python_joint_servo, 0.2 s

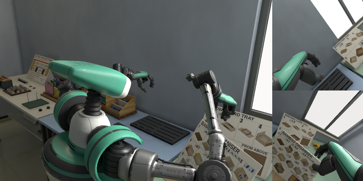R joints 93 54 -42 112 66 -106 48, 504 -238 1178, 11 2 -99, 99 -10 10, 24, tips 15 27 124, 24 66 125, 7 66 125, -10 41 66, -21 39 59. L joints 80 83 -41 134 59 -70 52, 498 271 1156, 49 0 -87, -87 0 -49, 30, tips 15 -24 125, 23 -70 125, 7 -70 126, -10 -41 66, -21 -39 60. Torso joints 218. Base. Camera -247 -821 1605, 49 81 -33, 86 -52 1
right.servo_j([1.631, 0.950, -0.731, 1.959, 1.147, -1.851, 0.837])
right.gripper.move(0.024)
right.move_thumb(0.015, 0.027, 0.124)
right.move_index(0.024, 0.066, 0.125)
right.move_middle(0.007, 0.066, 0.125)
right.move_ring(-0.010, 0.041, 0.066)
right.move_little(-0.021, 0.039, 0.059)
left.servo_j([1.390, 1.455, -0.709, 2.330, 1.027, -1.217, 0.904])
left.gripper.move(0.030)
left.move_thumb(0.015, -0.024, 0.125)
left.move_index(0.023, -0.070, 0.125)
left.move_middle(0.007, -0.070, 0.126)
left.move_ring(-0.010, -0.041, 0.066)
left.move_little(-0.021, -0.039, 0.060)
torso.move(0.218)
base.move(0.000, 0.000, 0.000)

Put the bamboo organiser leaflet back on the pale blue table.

right.servo_j([1.697, 0.806, -0.900, 1.688, 1.135, -1.851, 0.822])
left.servo_j([1.390, 1.456, -0.708, 2.329, 1.030, -1.215, 0.903])
left.move_ring(-0.010, -0.041, 0.065)
left.move_little(-0.021, -0.039, 0.059)
